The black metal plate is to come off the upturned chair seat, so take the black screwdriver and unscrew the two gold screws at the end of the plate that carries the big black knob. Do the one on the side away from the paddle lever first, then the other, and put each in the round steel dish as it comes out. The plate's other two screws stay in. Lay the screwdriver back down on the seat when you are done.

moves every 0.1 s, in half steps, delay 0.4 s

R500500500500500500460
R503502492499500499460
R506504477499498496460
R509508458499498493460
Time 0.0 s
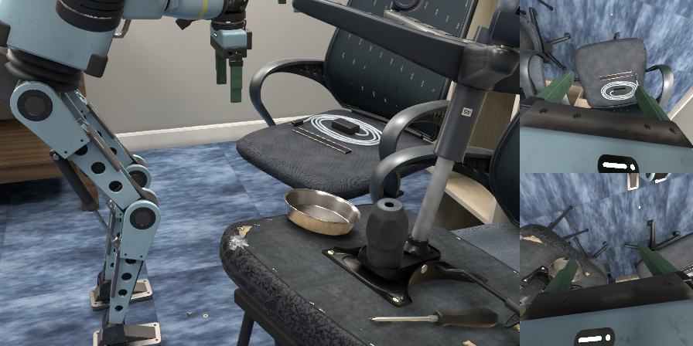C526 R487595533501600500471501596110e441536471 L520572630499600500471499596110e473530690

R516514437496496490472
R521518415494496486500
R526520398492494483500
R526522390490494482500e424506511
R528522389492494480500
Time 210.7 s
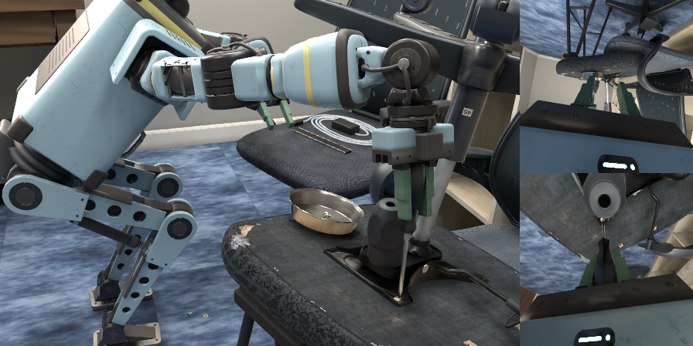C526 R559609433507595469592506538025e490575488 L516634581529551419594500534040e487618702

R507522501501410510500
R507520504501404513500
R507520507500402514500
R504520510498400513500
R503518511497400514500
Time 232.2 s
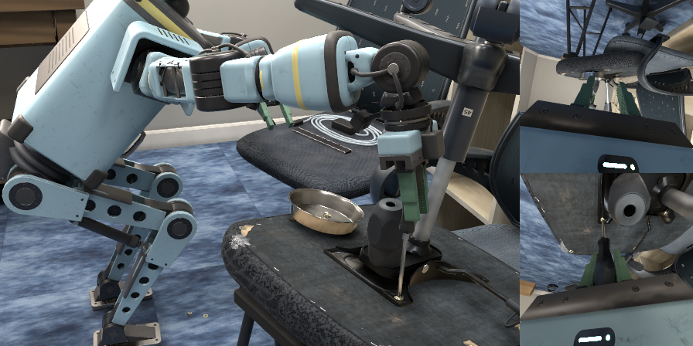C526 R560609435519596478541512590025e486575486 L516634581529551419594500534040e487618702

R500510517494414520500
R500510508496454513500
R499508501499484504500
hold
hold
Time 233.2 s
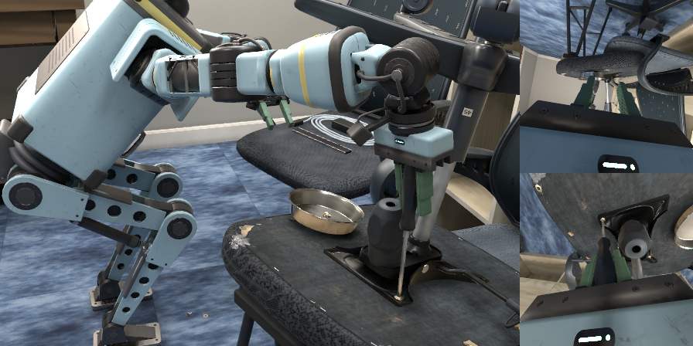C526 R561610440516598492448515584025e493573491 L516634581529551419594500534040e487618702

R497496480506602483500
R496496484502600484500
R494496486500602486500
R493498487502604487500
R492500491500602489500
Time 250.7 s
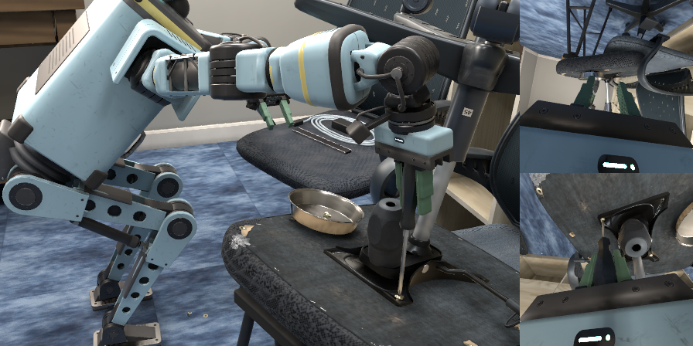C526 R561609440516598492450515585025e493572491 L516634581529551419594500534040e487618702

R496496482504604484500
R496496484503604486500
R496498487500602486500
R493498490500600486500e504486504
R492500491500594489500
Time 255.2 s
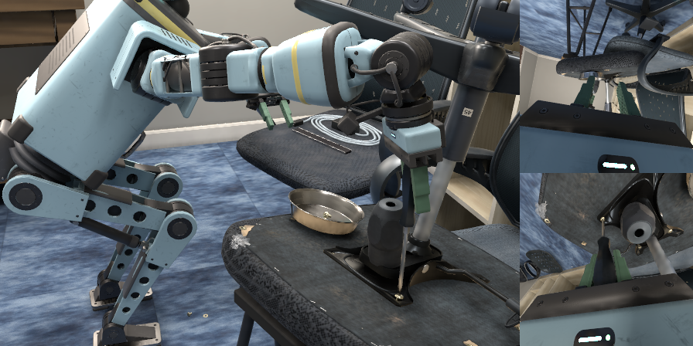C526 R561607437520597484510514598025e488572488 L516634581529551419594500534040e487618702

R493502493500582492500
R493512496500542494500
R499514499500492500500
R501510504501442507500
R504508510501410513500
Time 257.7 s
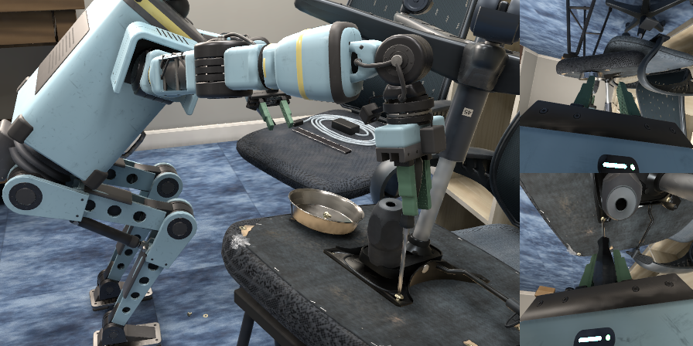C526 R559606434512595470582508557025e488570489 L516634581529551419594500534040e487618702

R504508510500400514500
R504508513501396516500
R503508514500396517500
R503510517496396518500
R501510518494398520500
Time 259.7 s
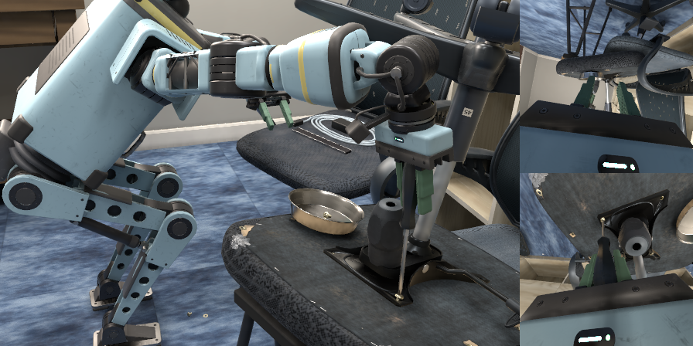C526 R561608440517598492455515588025e493571491 L516634581529551419594500534040e487618702

R496496484503600486500
R493498487502600487500
R493498490502600487500
R492500491500592489500
R493508496499558493500
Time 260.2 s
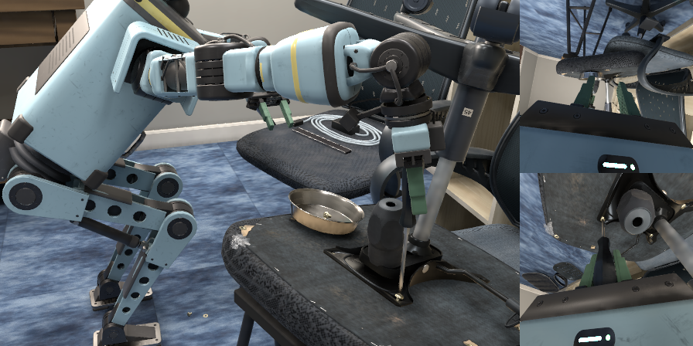C526 R561607436520596480530513594025e487571488 L516634581529551419594500534040e487618702

R497514497499514499500
R501512501501460504500e485504490
R501508507501420510500
R504508510500400514500
R504508513498396516500
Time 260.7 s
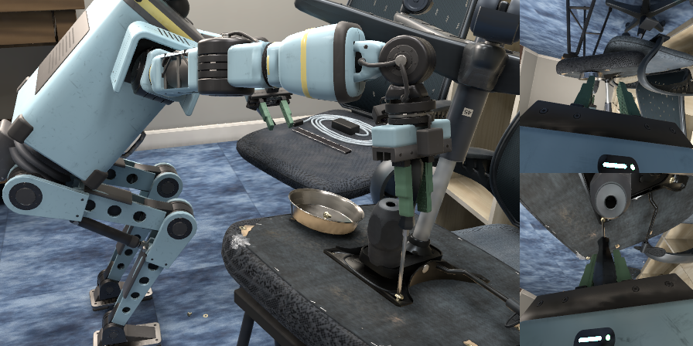C526 R559608434511594469585507552025e487570488 L516634581529551419594500534040e487618702

R503508514498396516500
R501508516497398517500
R501510518496400521500
R503510520493404521500
R503502514494438514500
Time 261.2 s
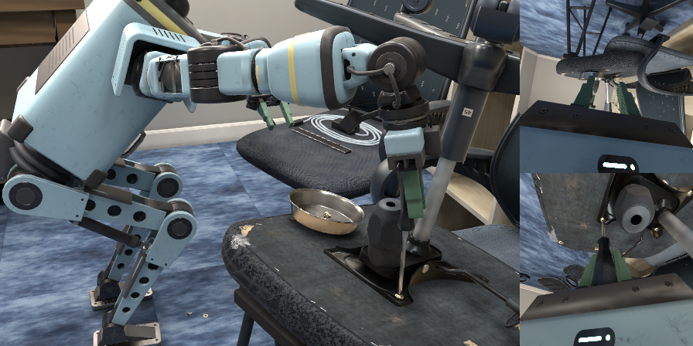C526 R561608437522596483516514598025e485572486 L516634581529551419594500534040e487618702

R501492504499484504500
R501488493503534494500
R500488486504576484500
R497494480506594480500
R497496480504598482500
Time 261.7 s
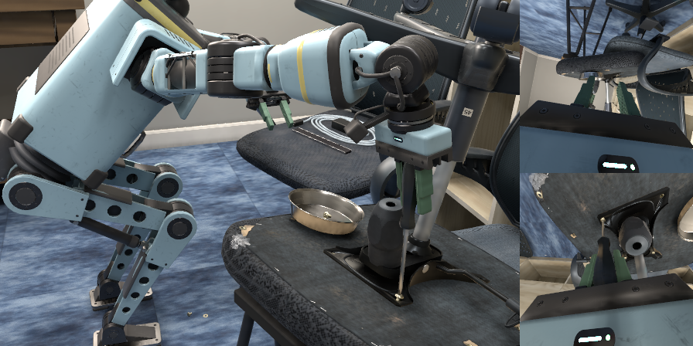C526 R561609440517598492453516587025e492571491 L516634581529551419594500534040e487618702

R496498484503600486500
R496496487503600486500
R493496487502600487500
R492500491500596489500
R493508496499564493500
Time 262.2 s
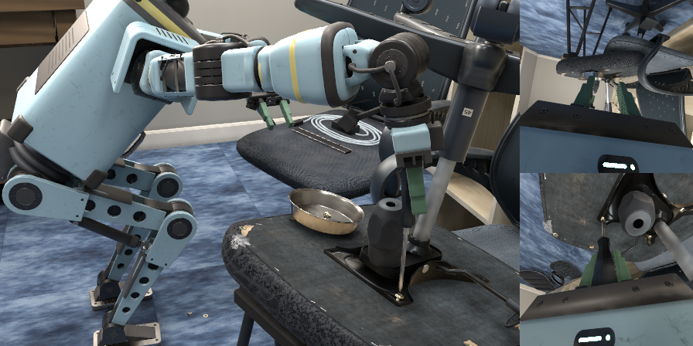C526 R561607436520596481526514596025e487571487 L516634581529551419594500534040e487618702

R496514499
R500512500501472504500
R503508506501426510500e482508487
R504508510501402513500e483508489
R504508513500396514500
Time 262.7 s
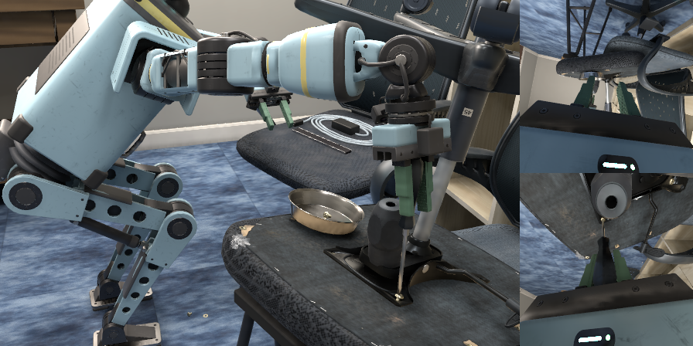C526 R559608434511594469586507551025e487570488 L516634581529551419594500534040e487618702

R503508514498396516500
R501508516497398517500
R501510518497400520500
R503510520494402523500
R501504516494430517500
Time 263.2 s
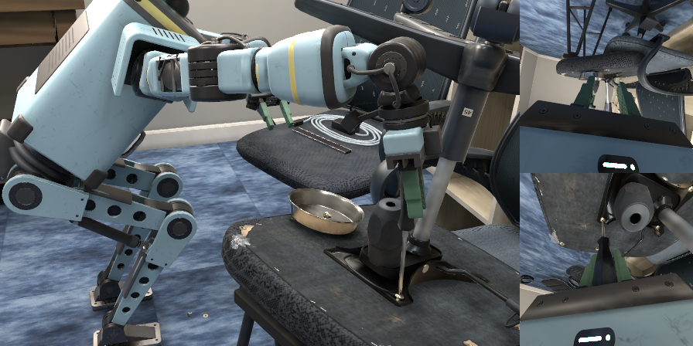C526 R561608436521596482519514597025e485571486 L516634581529551419594500534040e487618702

R501494507497476506500
R501488496503526494500
R500488486506568486500
R499494482506590483500
R497496480504598482500
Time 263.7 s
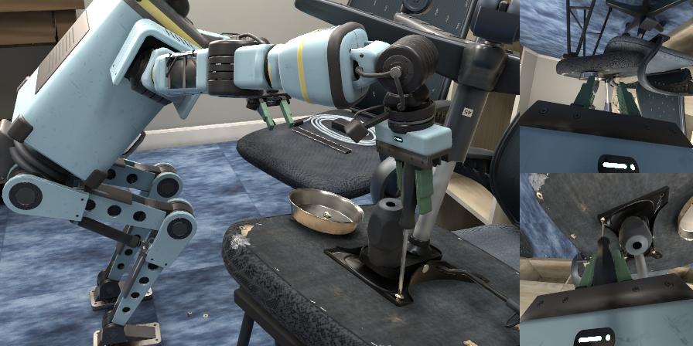C526 R561608440517598492454515587025e492571491 L516634581529551419594500534040e487618702

R497496483503600486500
R494496486503600486500
R493496490502600487500
R490498490500598489500
R493504493499572493500
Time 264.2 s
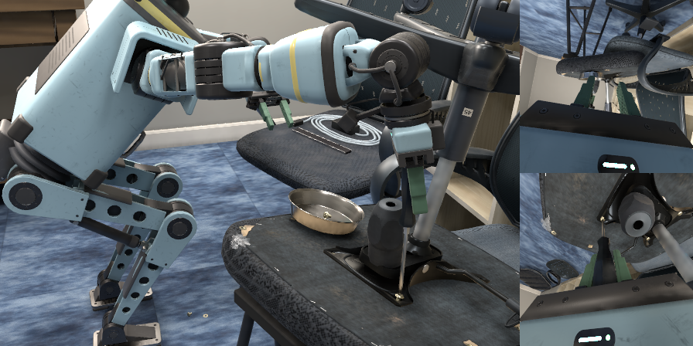C526 R561607436520596480532513594025e487570488 L516634581529551419594500534040e487618702

R496514496499532496500
R500514500501482501500
R503510506500434508500e483508486
R504508510500406514500e485508490
R503508511500398514500
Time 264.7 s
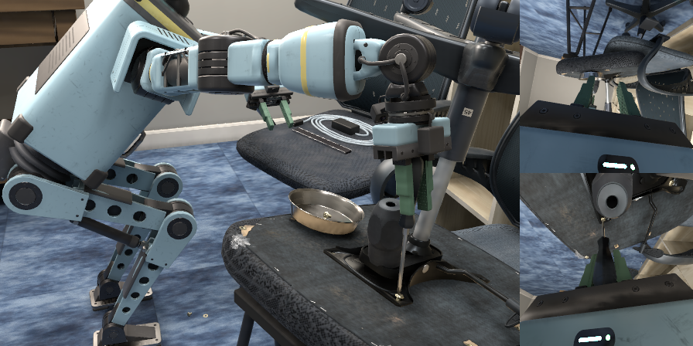C526 R559607434510594469585508552025e488569489 L516634581529551419594500534040e487618702

R503508511500396514500
R501508516497398517500
R503510517496400518500
R503510520494402523500
R503506517494422517500
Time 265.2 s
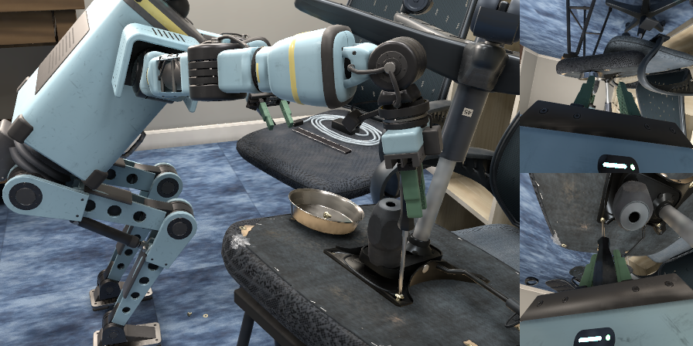C526 R561608436522596482523513596025e485571486 L516634581529551419594500534040e487618702

R503496509497464508500
R501490499501514499500
R500488489504560487500
R499490482506588480500
R497496480504596482500
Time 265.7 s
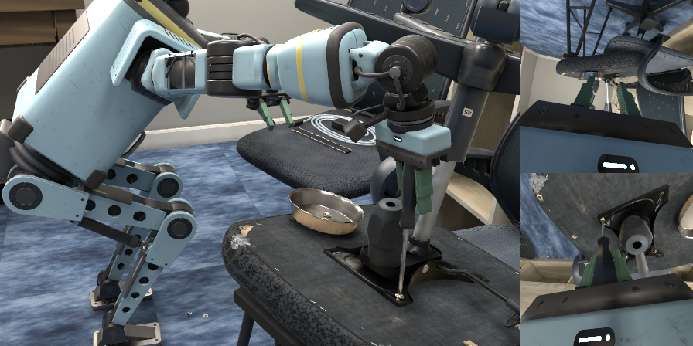C526 R561609440517598492454516587025e491571490 L516634581529551419594500534040e487618702

R497496483504600484500
R496496487503600486500
R494498489502598487500
R493498490500596489500e514482514
R492504491500578492500
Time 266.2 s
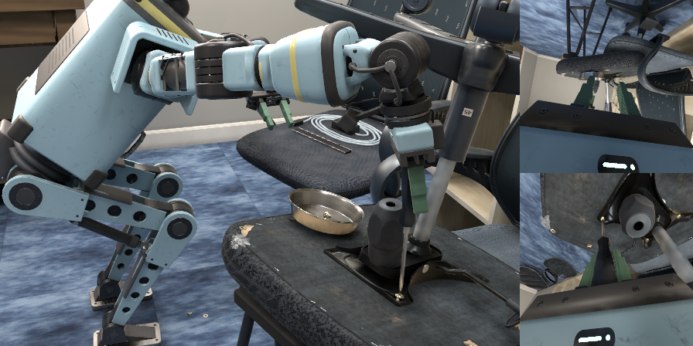C526 R561607436520596480529513595025e486570487 L516634581529551419594500534040e487618702

R493510496500540494500
R497516500500492500500
R503510506501444507500
R506508509501412513500
R504508510501398516500
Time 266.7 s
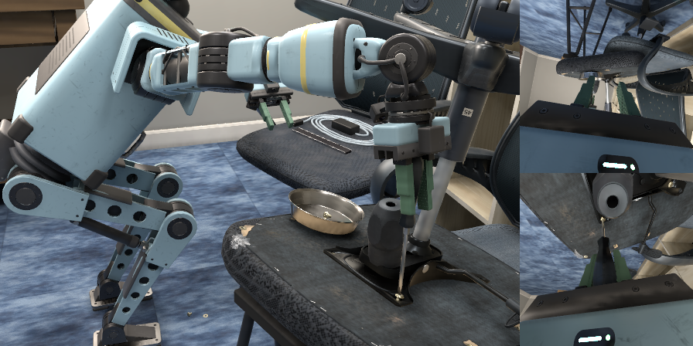C526 R559607434511594469585507552025e488568489 L516634581529551419594500534040e487618702

R503508514500396514500
R501508516498398516500
R501508516496400518500
R503510520494402520500
R501510518494414520500
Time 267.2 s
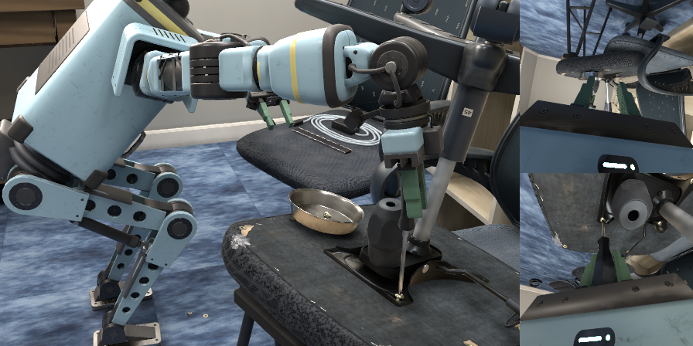C526 R561608436520596479536513593025e485571487 L516634581529551419594500534040e487618702

R501508510497450511500
hold
hold
hold
hold
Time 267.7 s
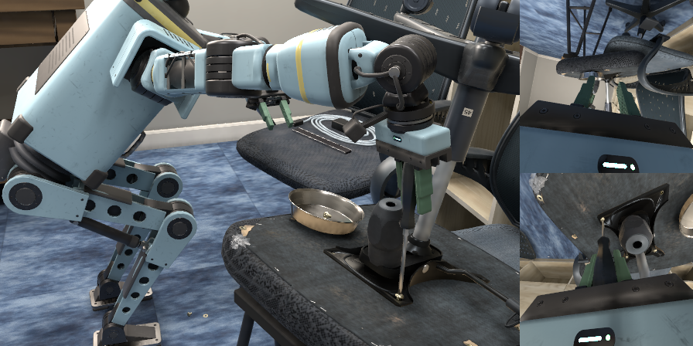C526 R561609440517598492452515586025e492571491 L516634581529551419594500534040e487618702

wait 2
Re500514494
hold
Re501514496
R500506500500498500500
Re500512494
R500504497
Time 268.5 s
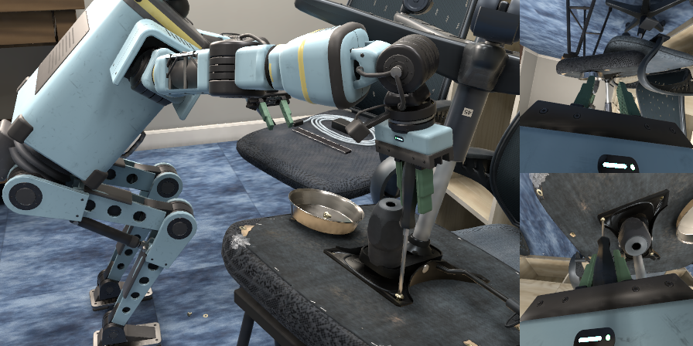C526 R561609441516598492451515586025e493572491 L516634581529551419594500534040e487618702

Re501514499
hold
hold
hold
R501500496501506499500
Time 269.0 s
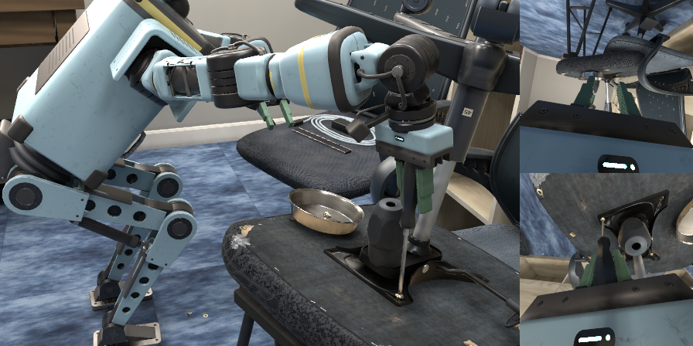C526 R561609441516598492451515586025e493575490 L516634581529551419594500534040e487618702

R500494492501516496500
R500492486503546489500
R499492482504580484500
R497496480506596483500
R499496482504598484500e482518487
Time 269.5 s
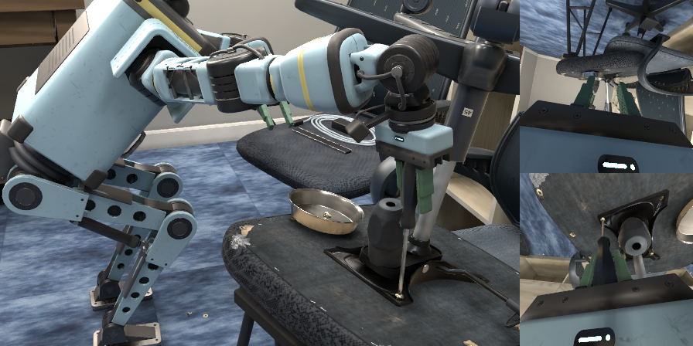C526 R561609440517598492454515588025e493575490 L516634581529551419594500534040e487618702

R496498484503598486500
R494498486502598487500
R493498490502596487500
R492500491500590489500
R494508494499556493500
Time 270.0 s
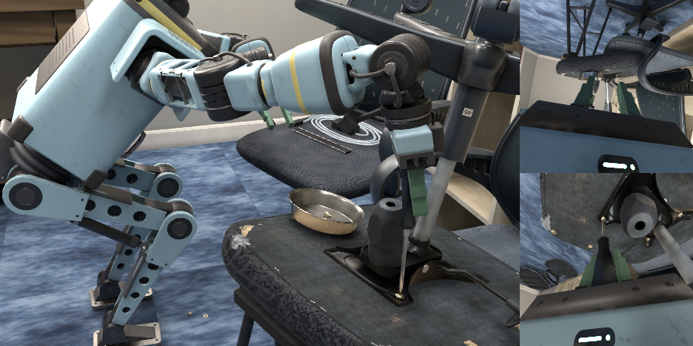C526 R561607435520596480530513595025e488578486 L516633581529551419594500534040e487618702

R497516497499514499500
R500514500499462504500
R503514503500422511500
R506514506500402514500
R503514509498398516500
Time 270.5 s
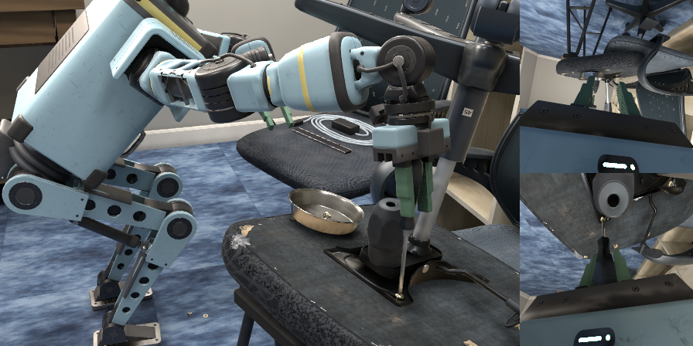C526 R559608433511595470584507553025e489578486 L516634581529551419594500534040e487618702

R501514510497396517500
R501514513496396518500
R501516516493398521500
R501514516493404521500
R501506507496444513500
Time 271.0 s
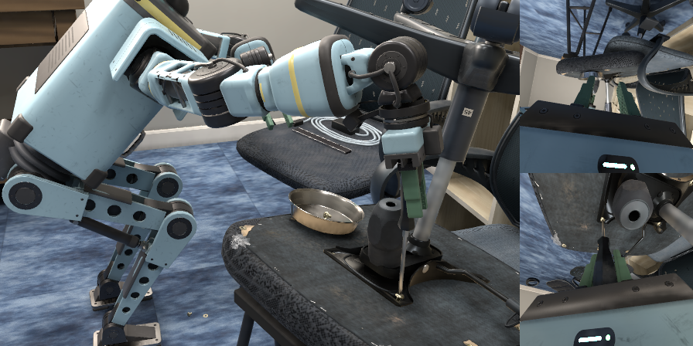C526 R561608436521596480534513593025e487579485 L516634581529550419594500534040e487618702

R501498499499494501500
R500494489503542492500
R499492482504578484500
R499492479503594483500
R497496480504598484500
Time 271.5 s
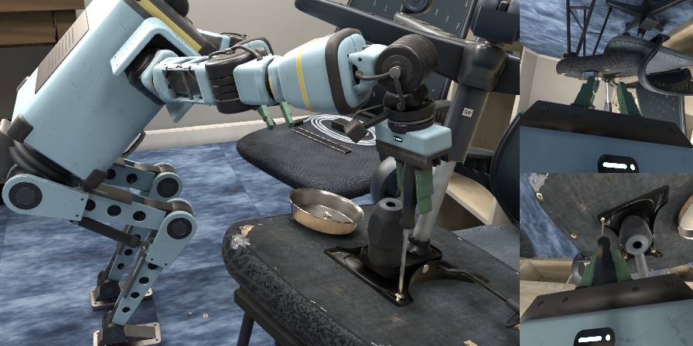C526 R561609440517598492455515588025e493575490 L516634581529551419594500534040e487618702

R496498484503598486500
R496498487500598486500
R493498490500596489500
R492500491500588489500
R494508494499556493500e508508503
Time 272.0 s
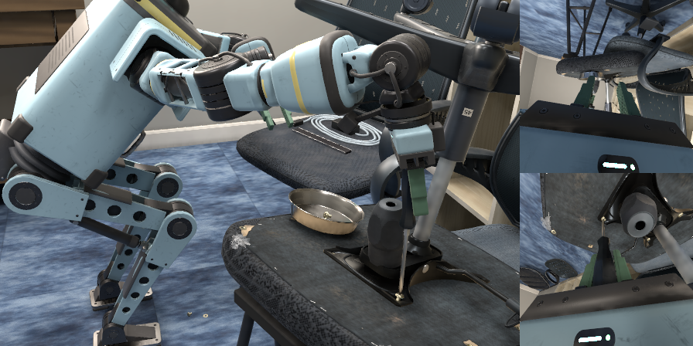C526 R561607435520596481530513595025e488578486 L516634581529551419594500534040e487618702

R497514497499514499500
R500514500500462506500
R503514503500422511500
R503514506500402514500
R503514509498398516500
